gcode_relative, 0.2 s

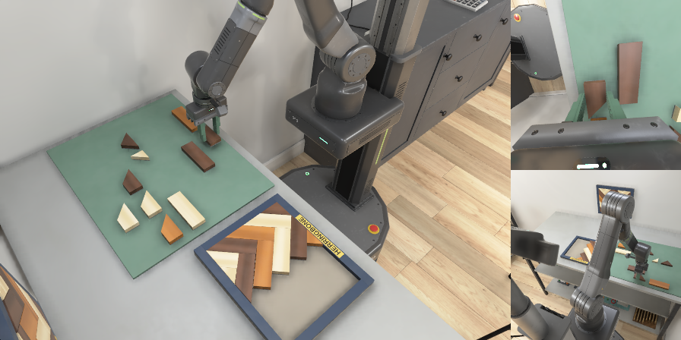R 444 -158 48, 0 0 -100, 100 1 0, 38. Base. Camera 889 605 855, -42 -52 -74, -78 63 0

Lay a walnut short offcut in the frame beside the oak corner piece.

G91 G1 X1.5 Y20.2 Z17.4 A0.0 B0.0 C-4.8 S30.1
